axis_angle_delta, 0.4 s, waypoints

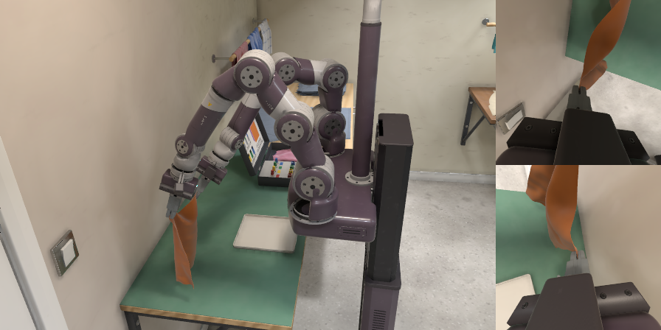R 468 39 277, 52 35 -78, 82 3 56, 2. L 464 240 336, 33 13 -94, -94 -7 -34, 2. Base. Camera -45 1204 1040, 24 -85 -47, -97 -24 -6

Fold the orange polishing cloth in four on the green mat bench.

right position: -1.1 -0.2 1.7; rotation: -0.83 0.38 -0.41 16.1; gripper: 0.1
left position: -1.5 1.6 -1.8; rotation: -0.31 0.57 -0.76 2.3; gripper: 0.5
